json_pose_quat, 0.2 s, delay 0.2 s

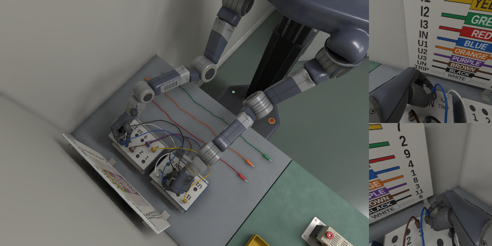R 776 -216 116, 46 50 -73, 74 -68 0, 0, tips 15 37 124, 16 58 125, 7 45 63, -10 43 56, -22 42 51. L 774 23 114, 35 -59 -73, -86 -51 0, 0, tips 16 -37 125, 16 -58 126, 6 -45 63, -10 -44 56, -23 -41 51. Base. Camera 765 182 1082, -22 -26 -94, -68 73 -5
{"right": {"position": [0.776, -0.216, 0.116], "rotation": [0.147, -0.852, -0.374, -0.337], "gripper": 0.000, "thumb": [0.015, 0.037, 0.124], "index": [0.016, 0.058, 0.125], "middle": [0.007, 0.045, 0.063], "ring": [-0.010, 0.043, 0.056], "little": [-0.022, 0.042, 0.051]}, "left": {"position": [0.774, 0.023, 0.114], "rotation": [0.183, 0.808, -0.459, 0.321], "gripper": 0.000, "thumb": [0.016, -0.037, 0.125], "index": [0.016, -0.058, 0.126], "middle": [0.006, -0.045, 0.063], "ring": [-0.010, -0.044, 0.056], "little": [-0.023, -0.041, 0.051]}, "base": [0.000, 0.000, 0.000]}

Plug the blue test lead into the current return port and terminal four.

{"right": {"position": [0.775, -0.217, 0.112], "rotation": [0.147, -0.852, -0.374, -0.336], "thumb": [0.017, 0.055, 0.118], "index": [0.019, 0.039, 0.118]}, "left": {"position": [0.774, 0.023, 0.109], "rotation": [0.184, 0.808, -0.459, 0.320], "thumb": [0.017, -0.056, 0.118], "index": [0.019, -0.038, 0.118], "ring": [-0.011, -0.043, 0.056], "little": [-0.022, -0.041, 0.051]}}
